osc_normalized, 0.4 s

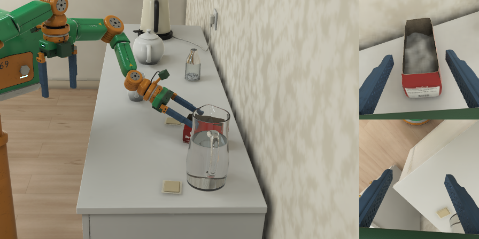R 274 51 251, 0 0 -100, 0 100 0, 80. L 426 450 79, 81 40 -43, 44 -90 -2, 80. Camera 1327 -704 797, -57 69 -44, 75 66 4

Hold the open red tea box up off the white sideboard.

[0.000, 0.000, 0.000, 0.000, 0.000, 0.000, -1.00, 0.085, 0.047, -0.209, 0.000, 0.000, -0.005, -1.00]
